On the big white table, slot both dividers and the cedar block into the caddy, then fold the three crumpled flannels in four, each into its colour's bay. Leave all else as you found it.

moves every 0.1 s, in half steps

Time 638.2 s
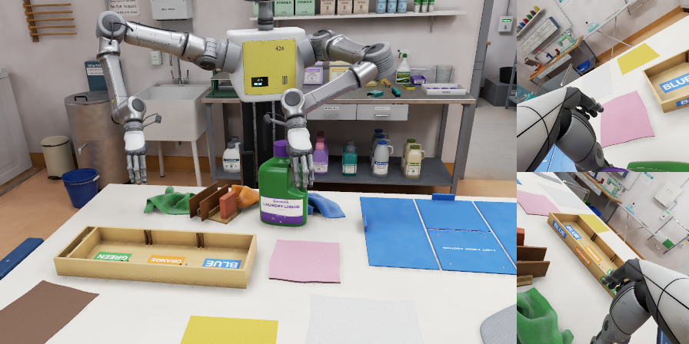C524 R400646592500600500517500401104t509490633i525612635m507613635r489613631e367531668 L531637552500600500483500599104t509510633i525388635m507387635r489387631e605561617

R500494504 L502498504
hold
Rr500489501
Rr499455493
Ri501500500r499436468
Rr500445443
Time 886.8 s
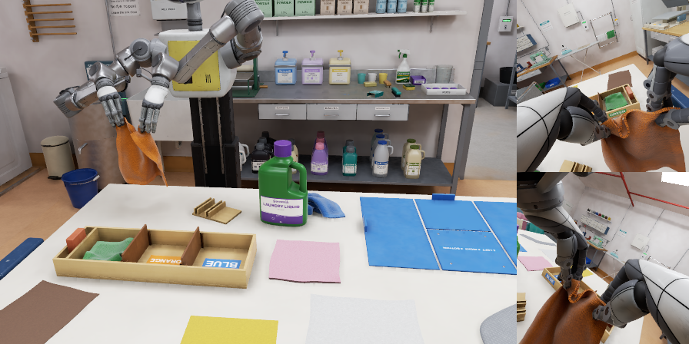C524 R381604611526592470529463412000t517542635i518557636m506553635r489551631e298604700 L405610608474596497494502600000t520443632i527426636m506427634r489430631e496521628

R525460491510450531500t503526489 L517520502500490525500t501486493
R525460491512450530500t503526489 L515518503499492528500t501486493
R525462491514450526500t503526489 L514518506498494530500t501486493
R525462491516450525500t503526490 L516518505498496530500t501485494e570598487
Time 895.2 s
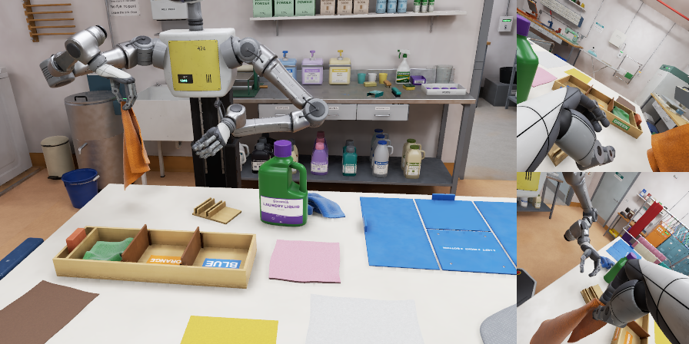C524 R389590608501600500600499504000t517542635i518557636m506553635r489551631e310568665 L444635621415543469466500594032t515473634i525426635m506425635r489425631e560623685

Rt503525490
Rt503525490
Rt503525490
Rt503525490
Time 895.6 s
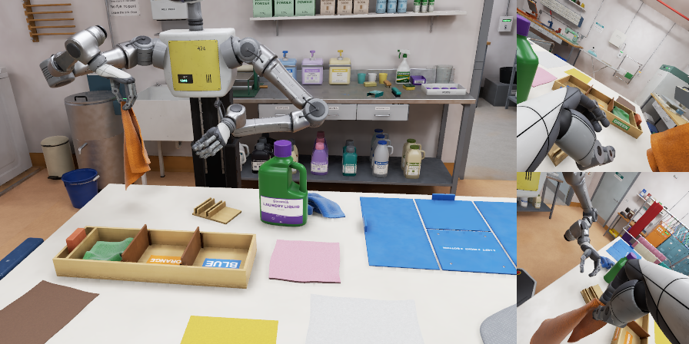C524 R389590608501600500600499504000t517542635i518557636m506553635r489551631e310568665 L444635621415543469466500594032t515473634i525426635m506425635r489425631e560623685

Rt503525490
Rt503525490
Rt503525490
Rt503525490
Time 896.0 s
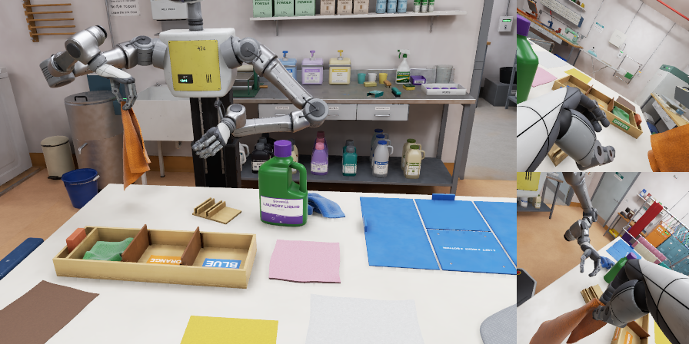C524 R389590608501600500600499504000t517542635i518557636m506553635r489551631e310568665 L444635621415543469466500594032t515473634i525426635m506425635r489425631e560623685

Rt503525490
Rt503525490
Rt503525490
Rt503525490
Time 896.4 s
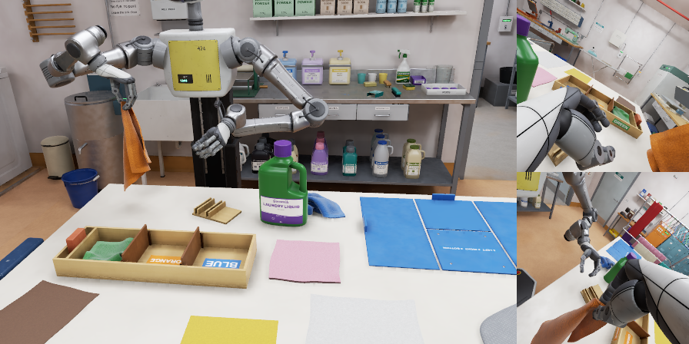C524 R389590608501600500600499504000t517542635i518557636m506553635r489551631e310568665 L444635621415543469466500594032t515473634i525426635m506425635r489425631e560623685

Rt503525490
Rt503525490
Rt503525490
Rt503525490
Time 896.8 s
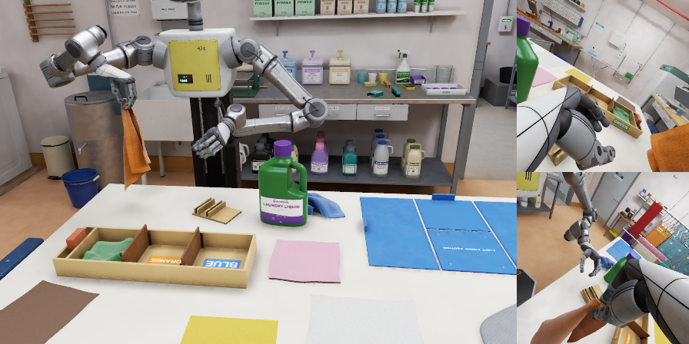C524 R389590608501600500600499504000t517542635i518557636m506553635r489551631e310568665 L444635621415543469466500594032t515473634i525426635m506425635r489425631e560623685

Rt503525490
Rt503525490
Rt503525490
Rt503525490
Rt503525490
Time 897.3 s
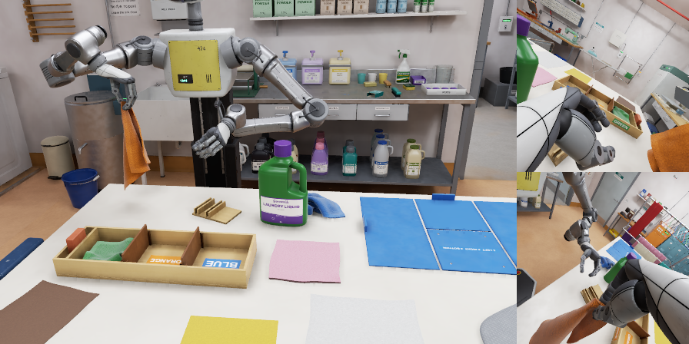C524 R389590608501600500600499504000t517542635i518557636m506553635r489551631e310568665 L444635621415543469466500594032t515473634i525426635m506425635r489425631e560623685

R500498504500496500500t503525490 L496498502
R500498504500488500500t503525490 L494498501500504500500e494506501
R499498503500478500500t503525490 L488498499500508500500e493506499
R501498502500464500500t503525490 L483496498500512500500e493502492
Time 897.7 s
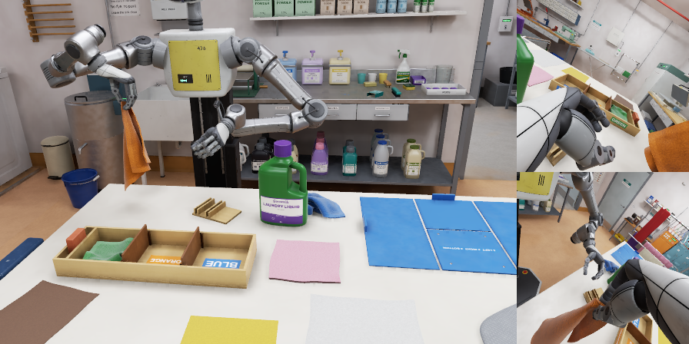C524 R389590609501600500599499515000t517542635i518557636m506553635r489551631e311568664 L442635621414543472469500595032t515473634i525426635m506425635r489425631e560624685

R501498502498454501500t503525490 L478496496499516498500e494496480
R501498502497448504500t503525490 L474496494499518498500e496488471
R502498504496446505500t503525490 L472494495501518497500
R502498504493444504500t503525490 L472494495501518497500
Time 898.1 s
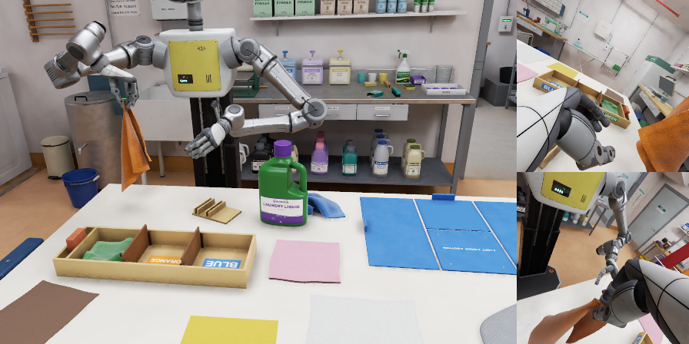C524 R389590608499600497587502550000t517542635i518557636m506553635r489551631e318568658 L436635620412544483481500598032t515473634i525426635m506425635r489425631e559622680

R500498504491444505500t503525490e531472474 L473496496501520497500
R501496506489446506500t503525490e520450482 L473494496499520498500
R499496507488446507500t503525490e517436484 L473492496499518498500
R499498507486446508500t503525490e517440489 L473494496501518497500
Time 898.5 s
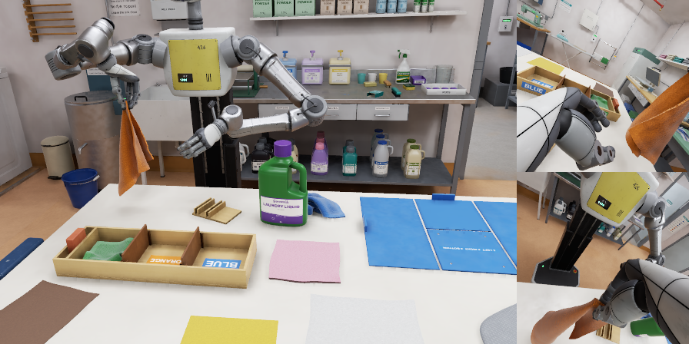C524 R389590608498599490564509576000t517542635i518557636m506553635r489551631e322559654 L431634619411545493493501600032t515473634i525426635m506425635r489425631e557617673

R498498505485448510500t503525490e518442491 L473496496501518497500
R500496504486448512500t503525490e520440491 L472494495501518497500
R500498504486448512500t503525490e520440494 L472496495500518500500
R501498506486450512500t503525490e520440496 L470494496499518498500
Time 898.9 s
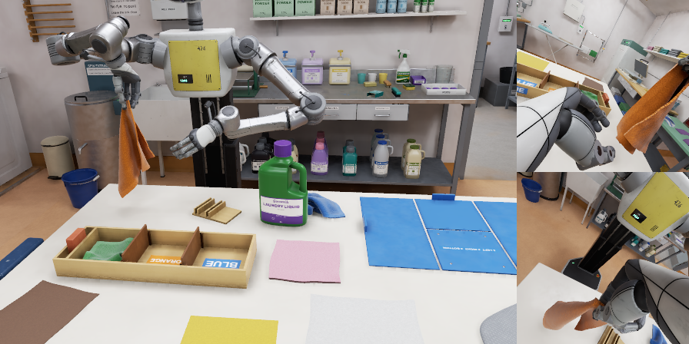C524 R389590608497597478526522594000t517542635i518557636m506553635r489551631e325547653 L425634618411546507508500600032t515473634i525426635m506425635r489425631e555613665

R499498507486458512500t503525490e520444496 L468498499501516497500
R498498505490468510500t503525490e514452501 L458500502501512497500
R497498504495480507500t503525490e513464500 L451504506
Rt503525490e512478498 L447506508500502500500
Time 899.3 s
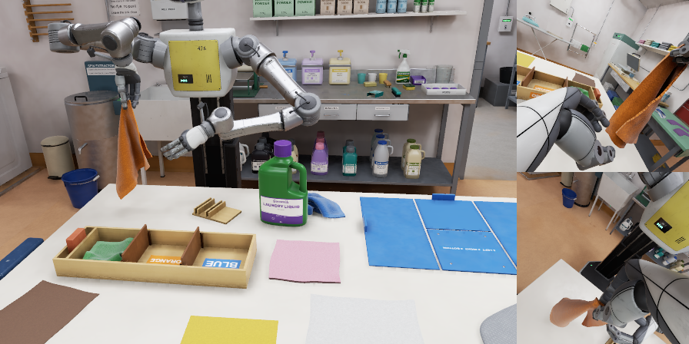C524 R389590609496596471506529595000t517542635i518557636m506553635r489551631e328536653 L418634618413547513515500599032t515473634i525426635m506425635r489425631e550611658

R499498503500498500500t503525490 L451506510
Rt503525490 L464506508
Rt503525490 L478502505
Rt503525490 L491500505
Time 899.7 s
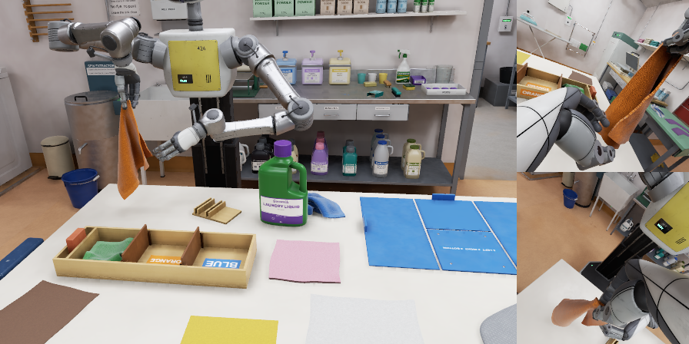C524 R389590608496596471505529596000t517542635i518557636m506553635r489551631e328535654 L410636619413547513515499599032t515473634i525426635m506425635r489425631e543615656

Rt503525490
Rt503525490
Rt503525490
Rt503525490
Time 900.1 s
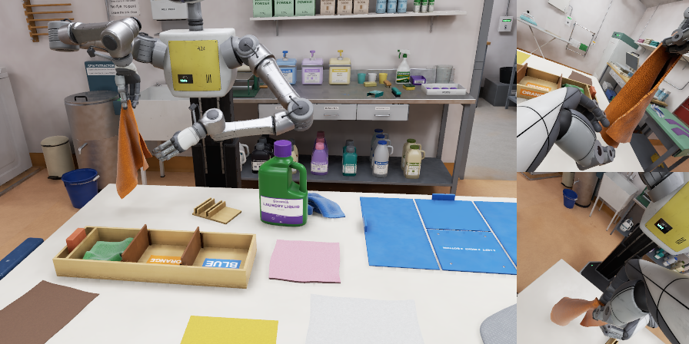C524 R389590608496596471505529596000t517542635i518557636m506553635r489551631e328535654 L410635619413547513515499599032t515473634i525426635m506425635r489425631e543616656

Rt503525490
Rt503525490 L499500503
R499500503t503525490
Rt503525490
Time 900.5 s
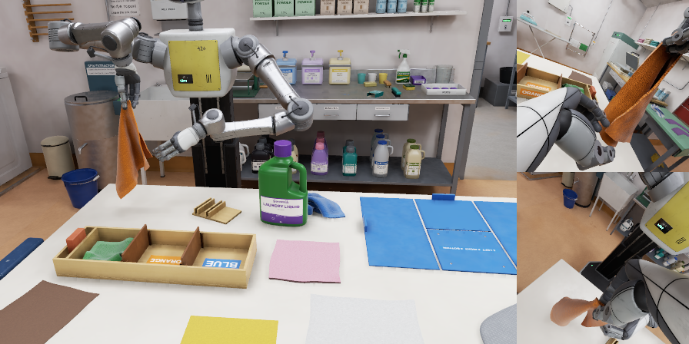C524 R389590608496596471505529596000t517542635i518557636m506553635r489551631e328535654 L409636619413547513515499599032t515473634i525426635m506425635r489425631e543616656

Rt503525490
Rt503525490
Rt503525490
Rt503525490
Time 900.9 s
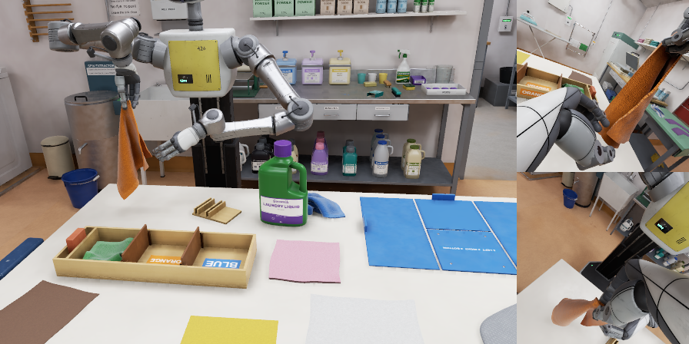C524 R389590608496596471505529596000t517542635i518557636m506553635r489551631e328535654 L409636619413547513515499599032t515473634i525426635m506425635r489425631e543616656

Rt503525490
Rt503525490
Rt503525490
Rt503525490
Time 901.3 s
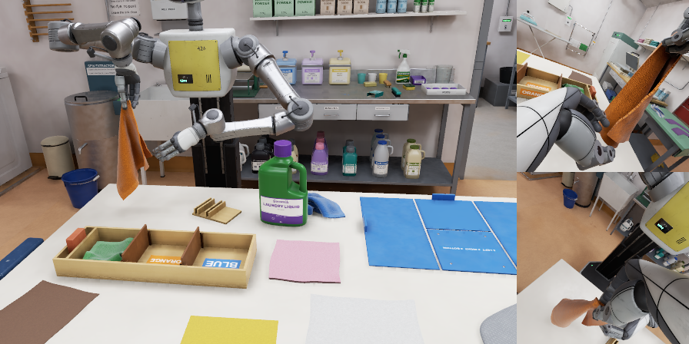C524 R389590608496596471505529596000t517542635i518557636m506553635r489551631e328535654 L409636619413547513515499599032t515473634i525426635m506425635r489425631e543616656

Rt503525490
Rt503525490
Rt503525490
Rt503525490
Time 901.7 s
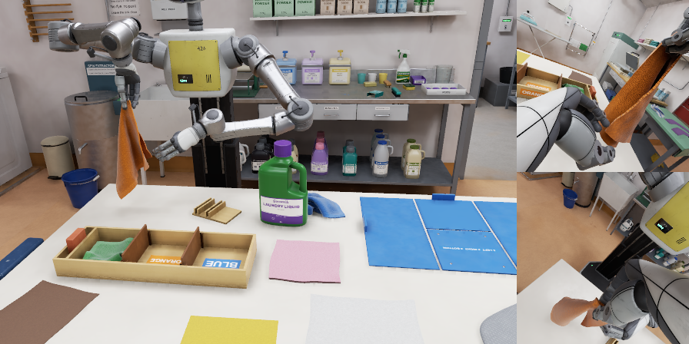C524 R389590608496596471505529596000t517542635i518557636m506553635r489551631e328535654 L409636619413547513515499599032t515473634i525426635m506425635r489425631e543616656

Rt503525490
Rt503525490
Rt503525490
Rt503525490
Rt503525490
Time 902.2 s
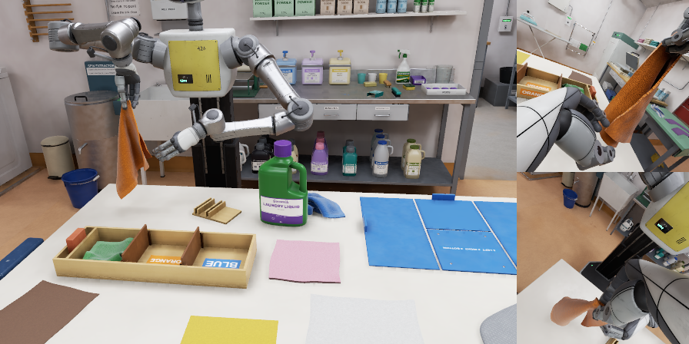C524 R389590608496596471505529596000t517542635i518557636m506553635r489551631e328535654 L409636619413547513515499599032t515473634i525426635m506425635r489425631e543616656

Rt503525490
Rt503525490
Rt503525490
Rt503525490
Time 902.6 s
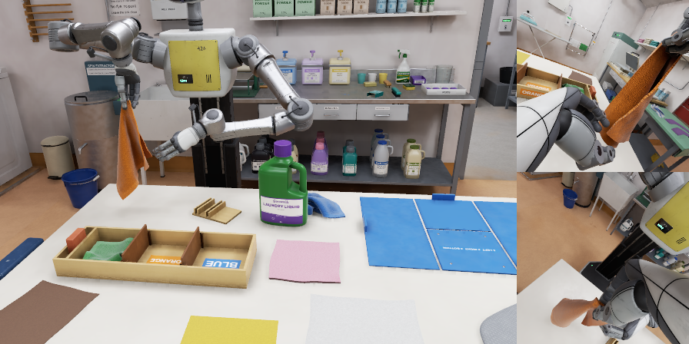C524 R389590608496596471505529596000t517542635i518557636m506553635r489551631e328535654 L409636619413547513515499599032t515473634i525426635m506425635r489425631e543616656

Rt503525490
Rt503525490
Rt503525490
Rt503525490
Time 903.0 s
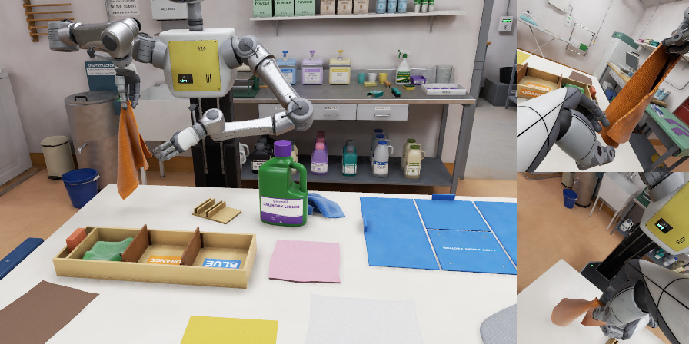C524 R389590608496596471505529596000t517542635i518557636m506553635r489551631e328535654 L409636619413547513515499599032t515473634i525426635m506425635r489425631e543616656

Rt503525490
Rt503525490
Rt503525490
Rt503525490
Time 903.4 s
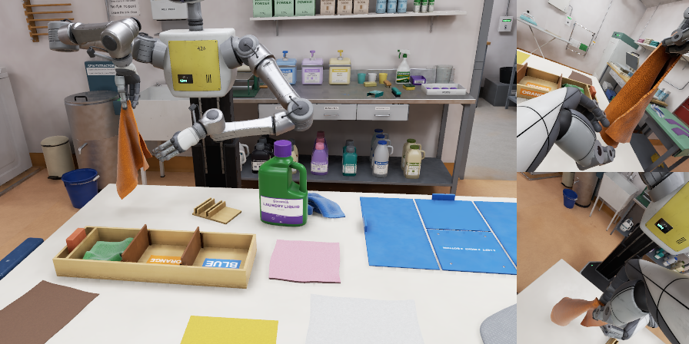C524 R389590608496596471505529596000t517542635i518557636m506553635r489551631e328535654 L409636619413547513515499599032t515473634i525426635m506425635r489425631e543616656

Rt503525490
Rt503525490
Rt503525490
Rt503525490
Rt503525490 L499500498499502498500
Rt503525490 L499502494498506496500
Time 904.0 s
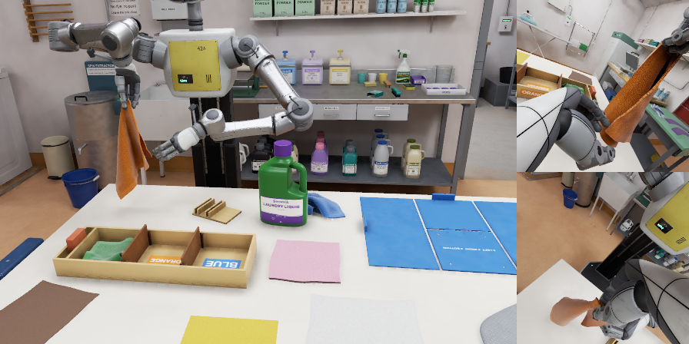C524 R389590608496596471505529596000t517542635i518557636m506553635r489551631e328535654 L409636619413547514515500599032t515473634i525426635m506425635r489425631e543616655

Rt503525490 L498504488499510494500
Rt503525490 L496508480497512490500
Rt503525490 L490506478497514490500
Rt503525490 L486506483497512490500
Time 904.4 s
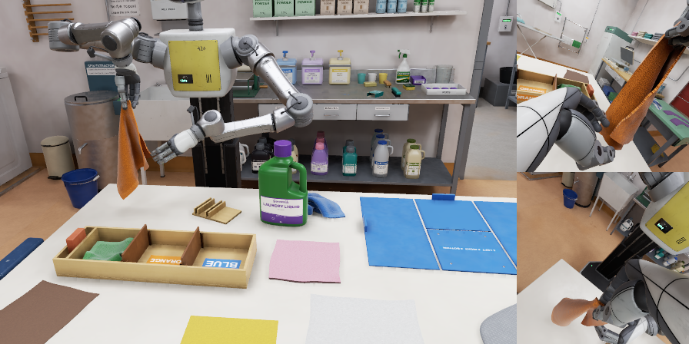C524 R389590608496596471505529596000t517542635i518557636m506553635r489551631e328535654 L409637616416551519522500598032t515473634i525426635m506425635r489425631e542609650

Rt503525490 L482504492
Rt503525490 L479502502
Rt503525490 L477498512
Rt503525490 L478494519e480498488
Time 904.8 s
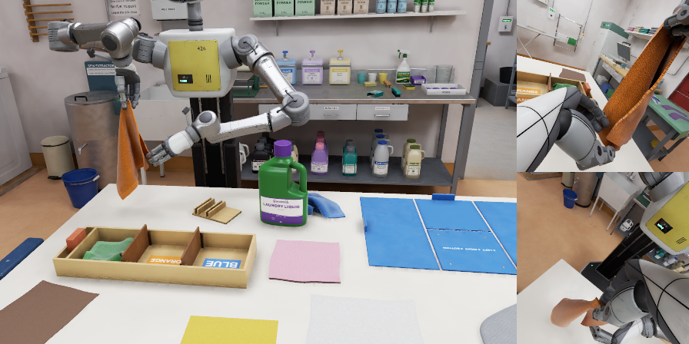C524 R389590608496596471505529596000t517542635i518557636m506553635r489551631e328535654 L404639615419554522526500597032t515473634i525426635m506425635r489425631e538607646

Rt503525490 L481492519e484496488
Rt503525490 L484490520e485498490
Rt503525490 L487492518e488502495
Rt503525490 L491492514e491500496
